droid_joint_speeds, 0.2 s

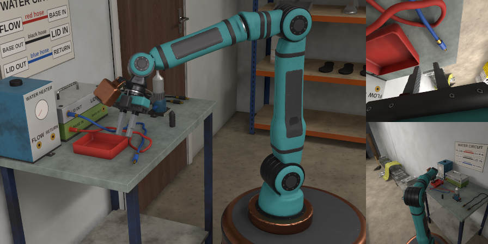R joints -23 -4 110 27 54 -56, 609 317 85, 21 49 -85, -91 41 0, 28. Camera 280 1779 721, 9 -92 -38, -100 -8 -2

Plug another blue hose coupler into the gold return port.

[-0.03, 0.02, 0.06, 0.28, 0.19, -0.76, 0.74]
